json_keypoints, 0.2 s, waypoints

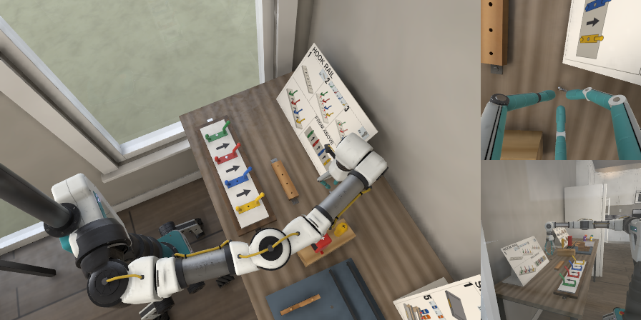R 760 -227 66, 0 0 -100, 86 -50 0, 20, tips 0 -17 199, 14 8 199, -14 8 199. Base. Camera 350 -448 1176, 15 40 -90, 85 -51 -9
{"arm": {"points": [760.6, -226.7, 186.4, 742.8, -216.8, 66.4, 777.5, -237.0, 66.3], "thumb": [0.0, -16.9, 199.3], "index": [14.1, 8.1, 199.2], "middle": [-14.1, 8.1, 199.3]}, "base": [0.0, 0.0, 0.000]}

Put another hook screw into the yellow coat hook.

{"arm": {"points": [760.6, -226.1, 167.7, 742.2, -215.8, 47.7, 778.4, -236.9, 47.7], "thumb": [0.0, -17.3, 199.2], "index": [15.0, 8.7, 199.2], "middle": [-15.0, 8.7, 199.2]}}
